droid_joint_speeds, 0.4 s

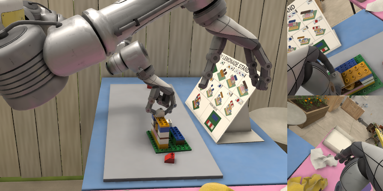R joints 61 72 -30 83 -108 82 -161, 689 -400 352, 0 0 -100, 100 0 0, 104, tips 9 -10 133, 25 112 135, 7 113 135, -11 113 131. L joints 69 30 -76 113 41 -95 106, 595 -24 116, -9 -6 -99, -98 -18 10, 14, tips 16 -29 122, 18 -70 123, 7 -49 68, -11 -46 60. Torso joints 701. Base. Camera 447 -998 538, 9 94 -34, 100 -8 2

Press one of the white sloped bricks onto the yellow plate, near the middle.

[0.00, -0.01, 0.00, -0.01, 0.00, 0.00, -0.01, 0.00, 0.000, 0.000, 0.000, 0.000, 0.000, 0.000, 0.000, 0.000, 0.000, 0.000, 0.000, 0.000, -0.03, -0.02, 0.04, -0.11, 0.13, 0.08, -0.08, 1.00, 0.005, -0.023, -0.009, 0.004, 0.021, -0.010, 0.000, 0.000, 0.000, 0.000, 0.000, 0.000, -0.001, 0.000, 0.000, 0.000]
